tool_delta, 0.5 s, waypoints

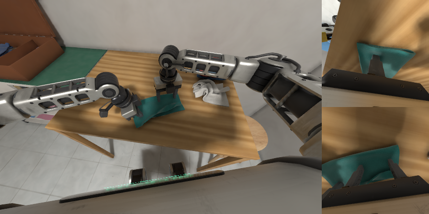R 29 410 344, 0 100 0, 96 0 27, 70. L -95 422 254, 29 95 10, -32 0 95, 0. Base. Head -8 55. Camera 443, 0 82 57, 100 0 0

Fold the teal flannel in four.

R474513509500500500500 L500500501500500500500 B500500500
